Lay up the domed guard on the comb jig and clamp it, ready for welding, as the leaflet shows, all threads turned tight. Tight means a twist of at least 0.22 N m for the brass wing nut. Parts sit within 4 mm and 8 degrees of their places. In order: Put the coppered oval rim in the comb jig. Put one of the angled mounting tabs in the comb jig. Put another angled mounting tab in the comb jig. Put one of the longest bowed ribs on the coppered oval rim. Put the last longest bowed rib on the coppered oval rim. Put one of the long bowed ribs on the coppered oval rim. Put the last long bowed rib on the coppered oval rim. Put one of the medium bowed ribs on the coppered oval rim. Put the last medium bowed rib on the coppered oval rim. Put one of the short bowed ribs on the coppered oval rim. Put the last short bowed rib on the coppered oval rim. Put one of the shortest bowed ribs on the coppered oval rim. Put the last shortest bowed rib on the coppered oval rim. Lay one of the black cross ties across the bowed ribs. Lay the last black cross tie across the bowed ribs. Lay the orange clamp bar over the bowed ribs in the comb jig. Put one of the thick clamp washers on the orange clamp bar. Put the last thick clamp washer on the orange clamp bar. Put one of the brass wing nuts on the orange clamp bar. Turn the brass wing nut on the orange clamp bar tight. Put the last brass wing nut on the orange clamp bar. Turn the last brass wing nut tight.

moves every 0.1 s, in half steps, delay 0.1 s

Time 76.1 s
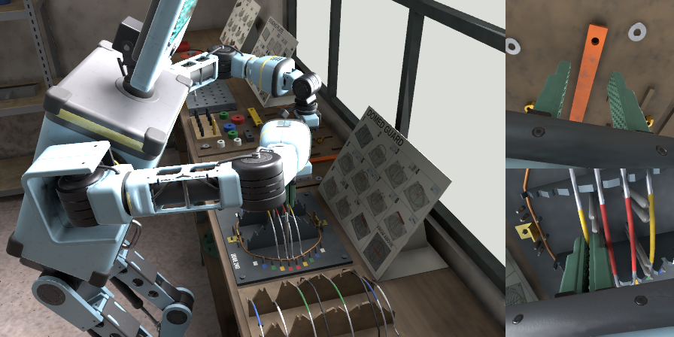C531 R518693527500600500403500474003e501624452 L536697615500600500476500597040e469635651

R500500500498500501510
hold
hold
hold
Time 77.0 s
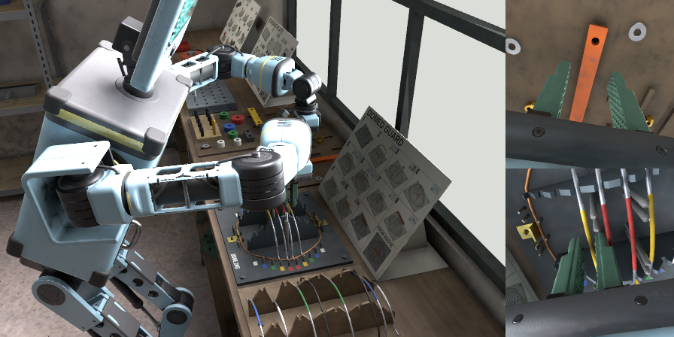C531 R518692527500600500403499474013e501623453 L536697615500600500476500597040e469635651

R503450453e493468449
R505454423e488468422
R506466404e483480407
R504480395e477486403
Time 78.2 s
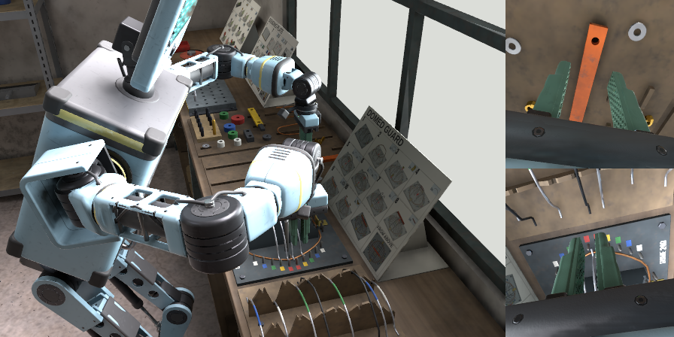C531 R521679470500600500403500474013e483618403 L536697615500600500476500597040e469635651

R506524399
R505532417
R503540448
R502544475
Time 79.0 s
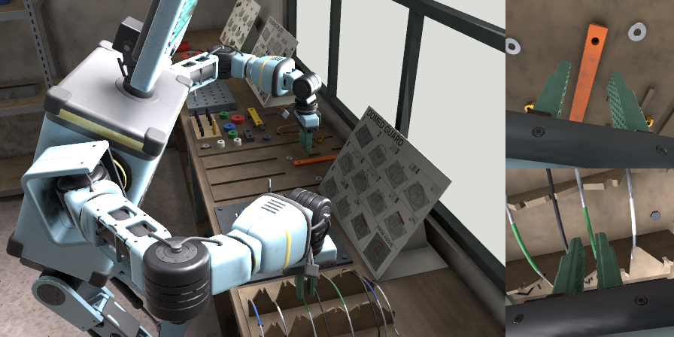C531 R523693445499600499403499474013e471626390 L536697615500600500476500597040e469635651

hold
R500502500
hold
hold
R498500501e500494500
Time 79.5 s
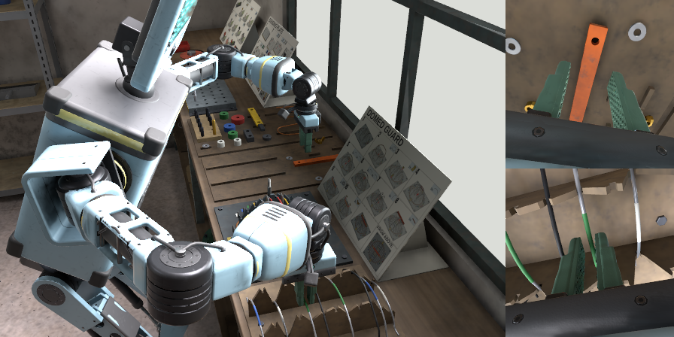C531 R523697445500600499403499474013e471628390 L536697615500600500476500597040e469635651

R496502502e501490502
R496502502e500496500
hold
hold
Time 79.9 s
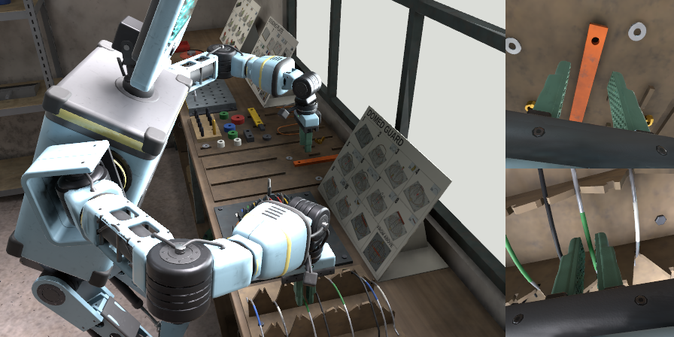C531 R522697446500600500403500474013e471626390 L537697615500600500476500597040e469634651

hold
R500500500500500500487
hold
hold
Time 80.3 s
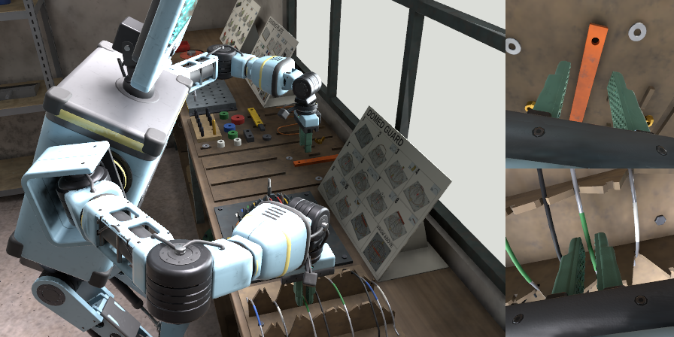C531 R522698446500600500403499474006e471627390 L536697615500600500476500597040e469635651

R500500500
R500496500
R500482500
R499464503
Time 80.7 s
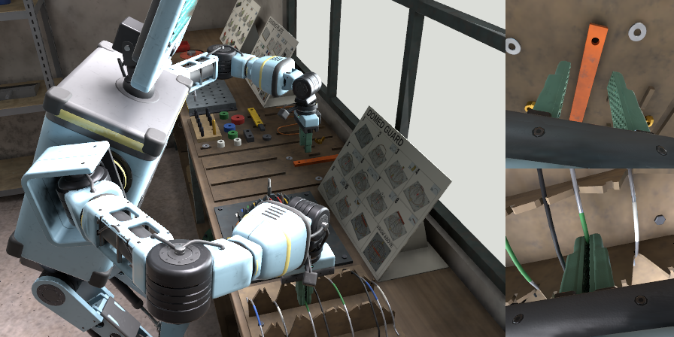C531 R522697446499600500403499474003e471627390 L536697615500600500476500597040e469635651

R496438515
R490422531
R482422554
R477436576e529462531
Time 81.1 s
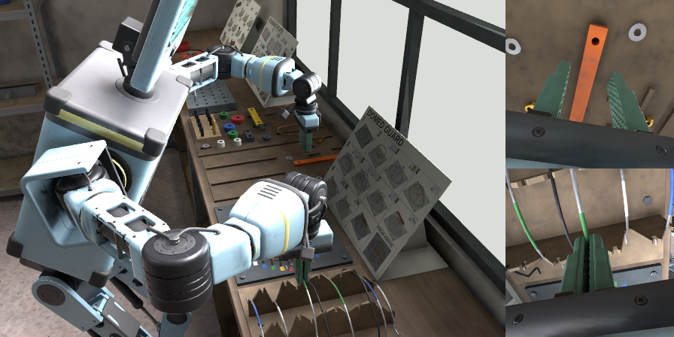C531 R521683450500600500403500475003e471622391 L536697615500600500476500597040e469635651

R472454591e537464545
R469468599e541472549
R468482601e545480557
R469488603e545480563
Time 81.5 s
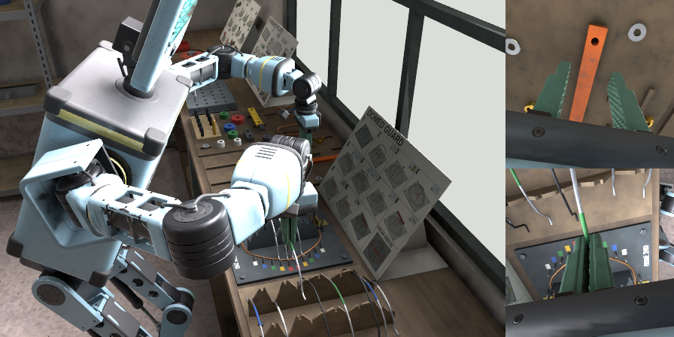C531 R514674470500600499403500474003e479615400 L536697615500600500476500597040e469635651

R467496604e547488571
R467500604502500499500e544488579
R468508601e541494583
R468510601e538500586
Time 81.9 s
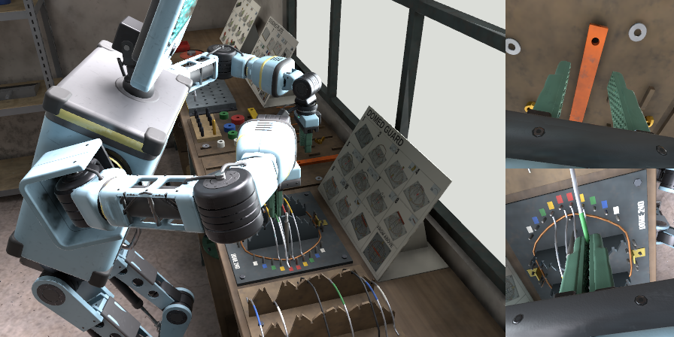C531 R507673493500600499403500475003e489611416 L536698615500600500476500597040e469635651

R468520601e535504594
R470534596e530510592
R475546583e524518584
R481560565e517530569
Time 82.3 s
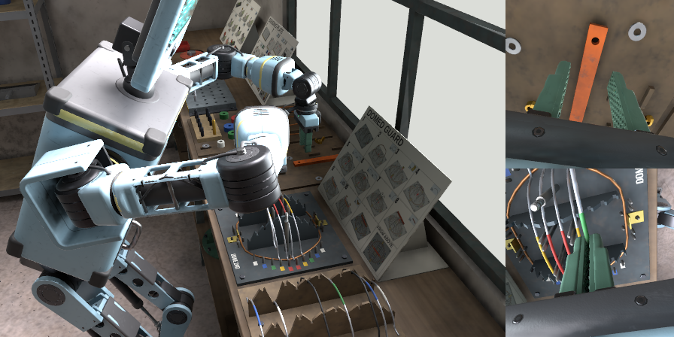C531 R501679514500600499403500475003e497612436 L537697615500600500476500597040e469635651

R489556540
R496542515
R496526502
hold
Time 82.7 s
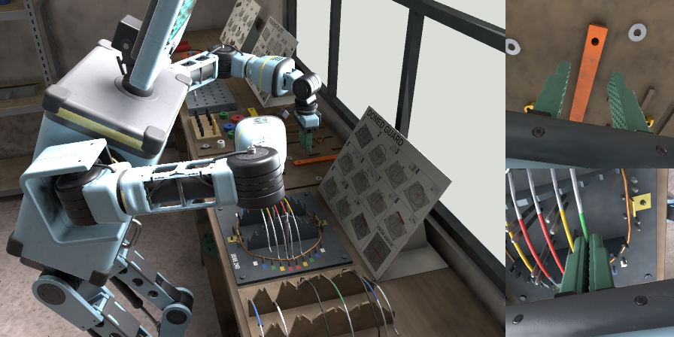C531 R498689522500600500403500475003e500618446 L536697615500600500476500597040e469634651

R500500500
hold
hold
R500508500
R501516502
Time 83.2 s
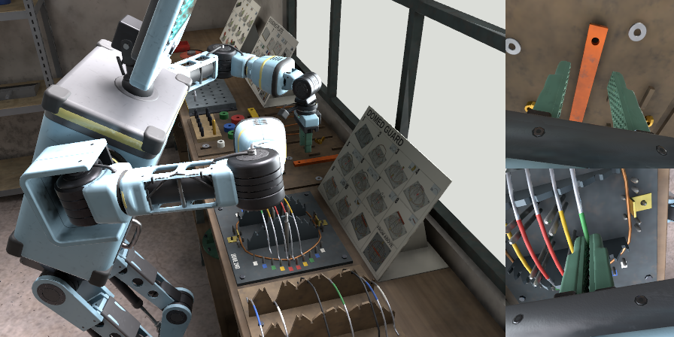C531 R498690522500600500403500475003e500619446 L536697615500600500476500597040e469634651

R503518501
R503518501
R500518500
R499516498
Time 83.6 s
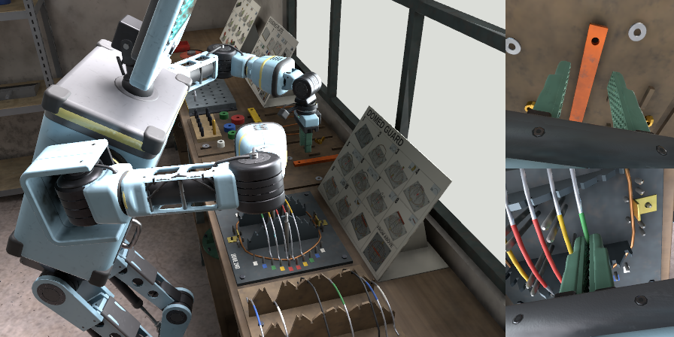C531 R499694522500600500403500474003e500621446 L536697615500600500476500597040e469634651

R500510500
hold
hold
hold
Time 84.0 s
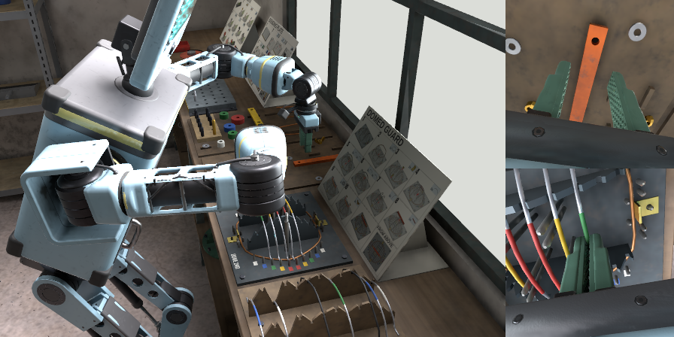C531 R498696522500600500403500474003e500622447 L536697615500600500476500597040e469634651

R502500499500500500510
hold
hold
hold
R498498501
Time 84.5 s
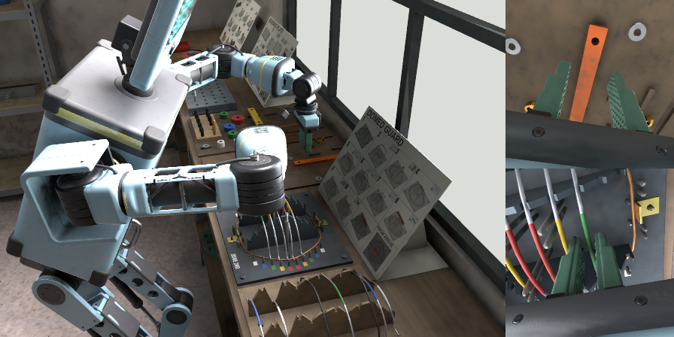C531 R499696522500600500403500474013e500622447 L536697615500600500476500597040e469634651

R497496499
R497486499
R499470498
R509454485
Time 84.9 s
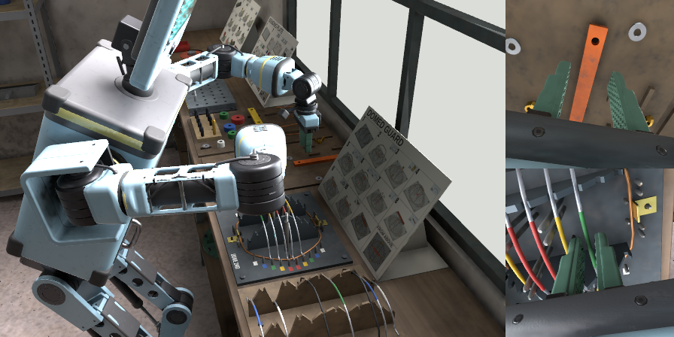C531 R498694522500600500403500475013e500622446 L536697615500600500476500597040e469634651

R522444462e490464457
R537448436e484464433
R549460417
R556474410
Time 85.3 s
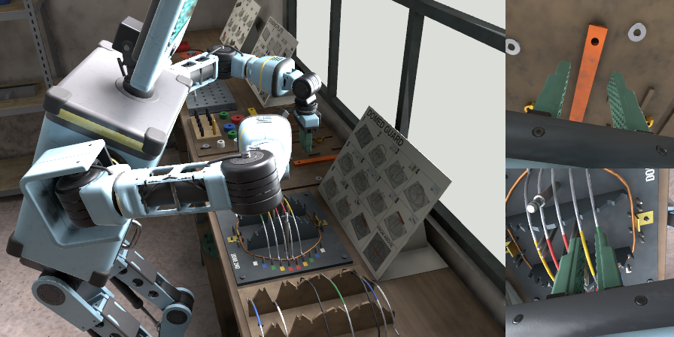C531 R504683511500600500403500475013e498615438 L536697615500600500476500597040e469635651

R557486405
R557492405
R557496405e471504434
R557500405e469500439
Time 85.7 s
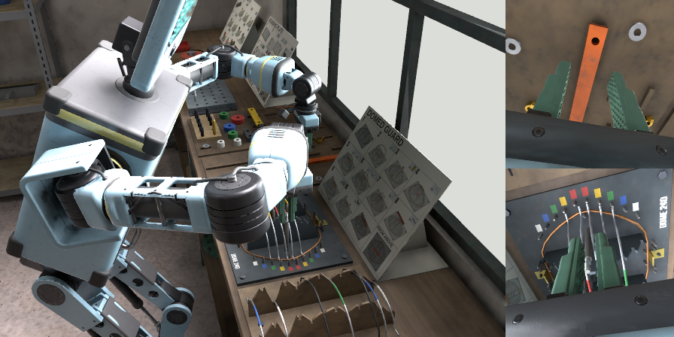C531 R517679491500600500403500474013e492615420 L536697615500600500476500597040e469635651

R558502404
R558504404
R557508405
R555512408
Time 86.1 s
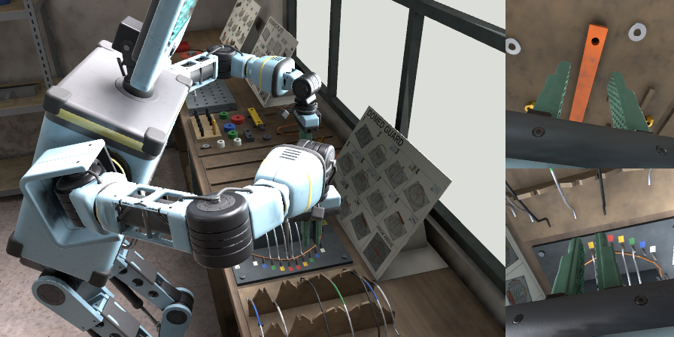C531 R529680470500600500403500474013e486617408 L536697615500600500476500597040e469634651

R554520410e482512473
R546530425
R530536450
R515542476
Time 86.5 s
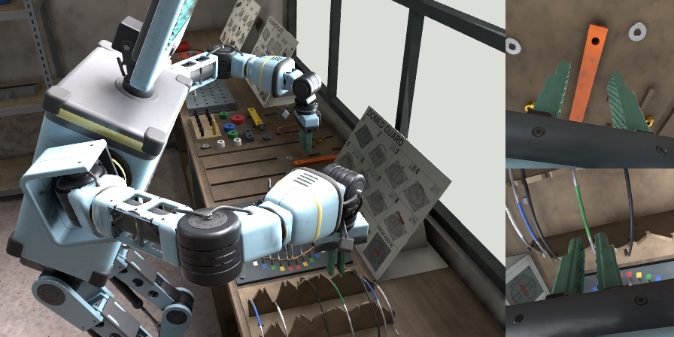C531 R540685452500600500403500474013e482621402 L536697615500600500476500597040e469634651

R508542492
R502540499
R500542500
R500532500
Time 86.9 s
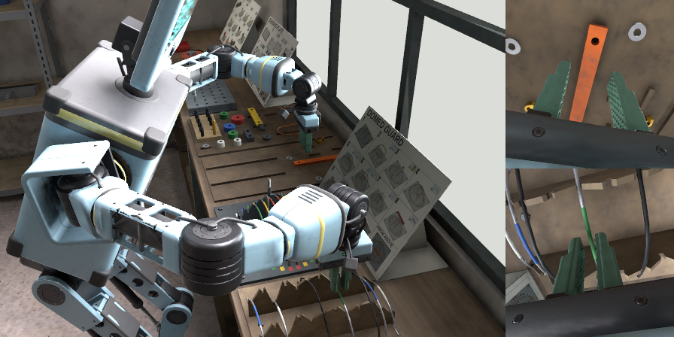C531 R541694450500600500403500474013e483625402 L536697615500600500476500597040e469634651

hold
R501502502
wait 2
R498500501
R498500501500502500487
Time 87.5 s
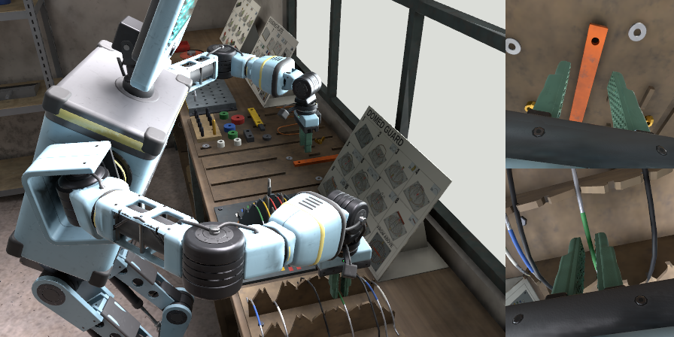C531 R541698451500600500403500474013e483628402 L536697615500600500476500597040e469634651

hold
R500500500500500500500
hold
R500498500
R500484500e497486497
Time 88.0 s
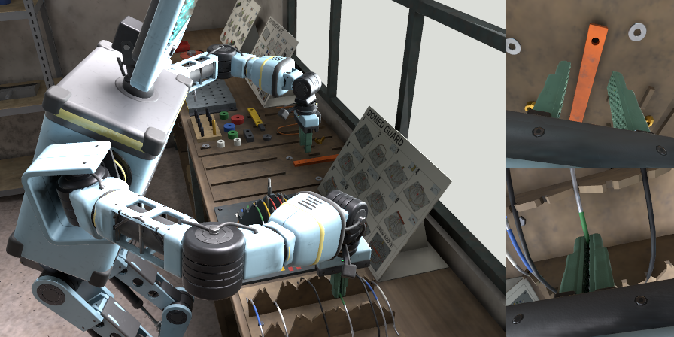C531 R541698451500600500403500475003e483628402 L536697615500600500476500597040e469634651

R499464503e497476499
R496438515e499470503
R492424532e501464508
R486430557e512464523
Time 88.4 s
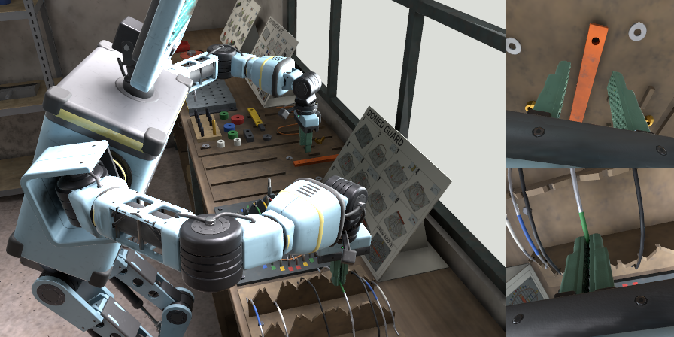C531 R541688453500600500403500475003e483623402 L537697615500600500476500597040e469634651

R481444581e520468535
R478466595
R477484602
R476496605
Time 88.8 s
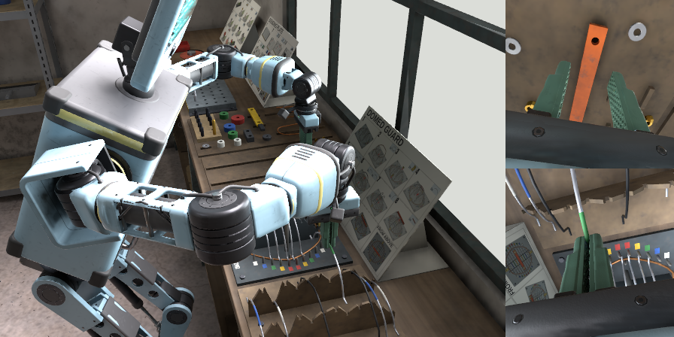C531 R536677471500600500403500475003e487617409 L536697615500600500476500597040e469635651

R476500605e531488565
R476500605
R476498605
R474500603
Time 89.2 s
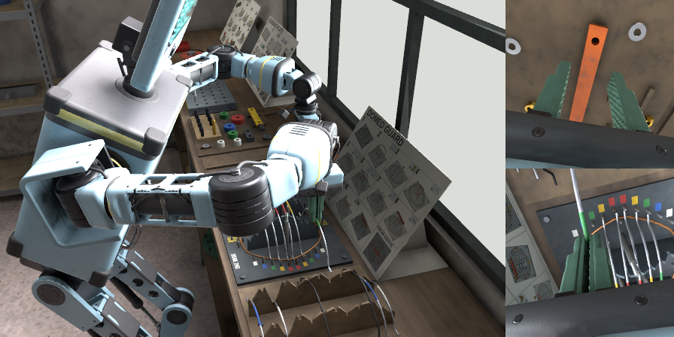C531 R531677493500600499403500475003e494615424 L536697615500600500476500597040e469635651

R475500603e520494581
R476504605
R477512602
R479534586
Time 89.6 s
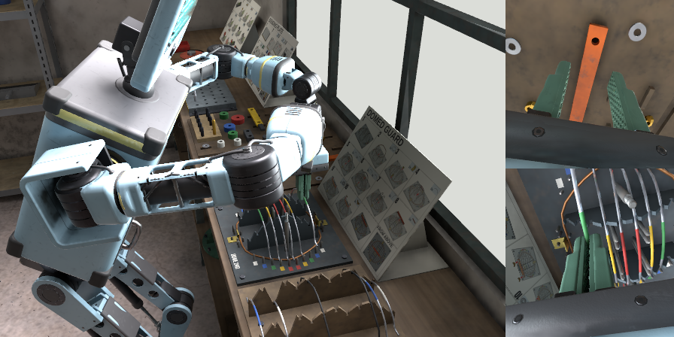C531 R526678516500600499403500475003e499615442 L536697615500600500476500597040e469635651

R485552566
R492554536e504524533
R497542512
R501522502
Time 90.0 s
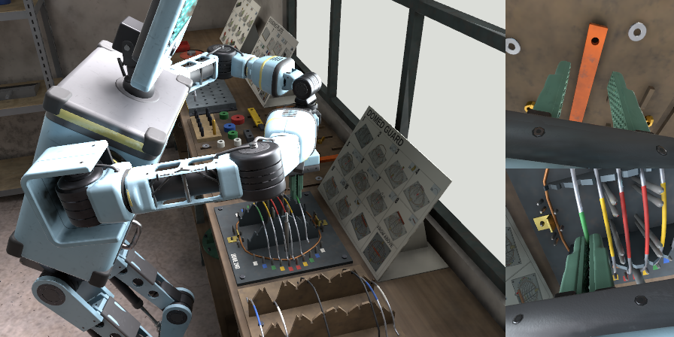C531 R523688528500600500403500475003e500620455 L537697615500600500476500597040e469635651

hold
hold
hold
R499508498
R497516499
